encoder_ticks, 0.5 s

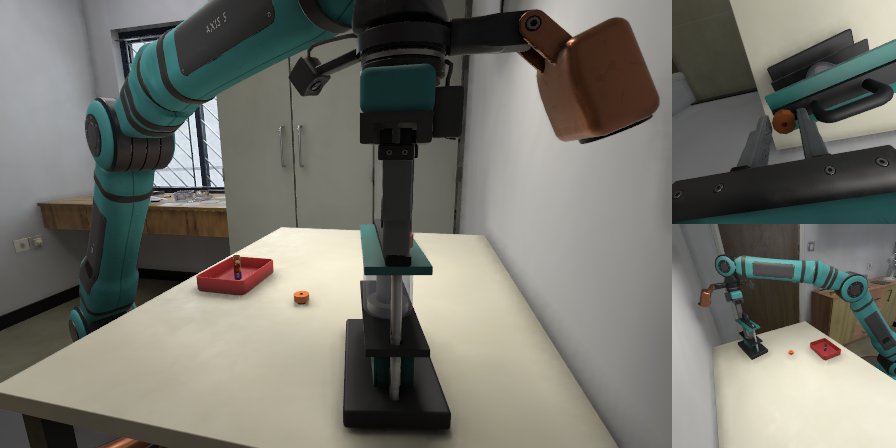R joints 18 32 50 0 98 -26, 905 -283 1019, -1 -1 -100, -13 99 -1, 31. Camera 961 -565 1090, -36 91 -22, 93 36 -2
2258,2408,2615,2043,3168,1752,31

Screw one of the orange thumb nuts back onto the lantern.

2258,2407,2617,2047,3165,898,31
